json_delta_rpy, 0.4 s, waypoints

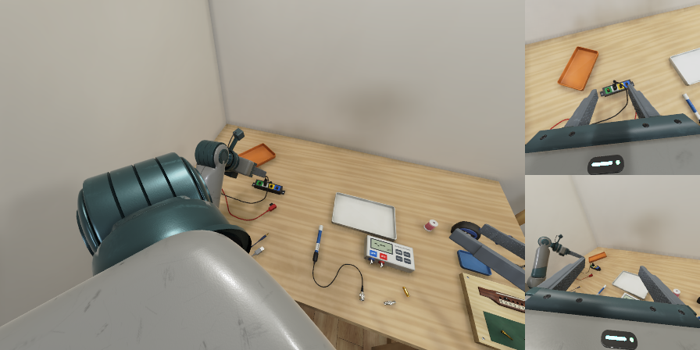R 575 -13 342, 18 95 -26, 88 -27 -38, 128. L 385 538 158, 60 18 -78, 40 -91 10, 71. Camera 98 65 764, 37 54 -75, 82 -57 0

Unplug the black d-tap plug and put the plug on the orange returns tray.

{"right": {"position": {"x": -0.2, "y": 0.0, "z": -0.1}, "rotation": {"roll": 0.1, "pitch": -0.1, "yaw": 0.0}}, "left": {"position": {"x": 41.4, "y": -4.1, "z": -37.6}, "rotation": {"roll": -1.7, "pitch": 17.2, "yaw": 11.8}, "grip": 0.49}}
